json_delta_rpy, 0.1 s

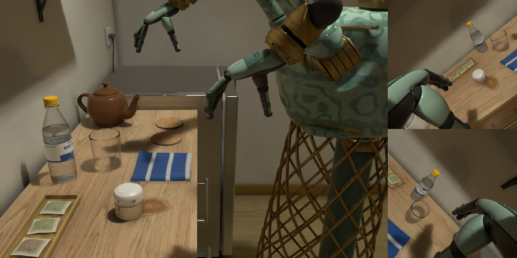R 460 20 304, 0 0 -100, 100 0 0, 81, tips 13 -10 103, 18 89 104, 3 90 105. L 289 365 257, 7 -12 -99, -99 -8 -6, 81, tips 13 10 103, 18 -89 104, 3 -89 105. Camera 357 927 459, 1 -92 -39, -100 -1 -1

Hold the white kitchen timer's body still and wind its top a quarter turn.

{"left": {"position": {"x": 9.1, "y": -0.8, "z": -9.3}, "rotation": {"roll": -3.3, "pitch": -1.8, "yaw": 2.4}}}
